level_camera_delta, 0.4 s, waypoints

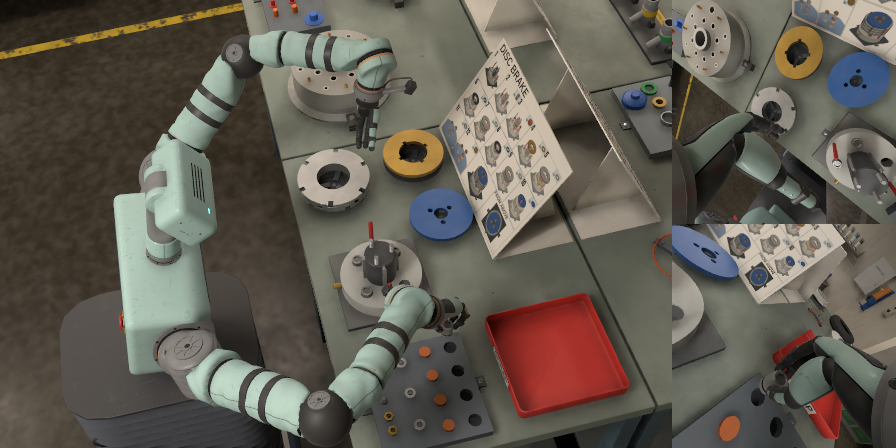R 115 1573 891, 1 100 0, 88 0 48, 17, tips 13 24 104, 18 55 105, 3 54 105. L -33 1396 1233, -10 69 -72, 19 -69 -69, 81, tips 13 11 103, 18 -89 104, 3 -90 105. Base. Camera 2545, -6 80 59, 100 7 0

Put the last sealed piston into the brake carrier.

R447438584500475500486t501508498i500494498m500497499 L500500501i500500500m500500500 B500500500
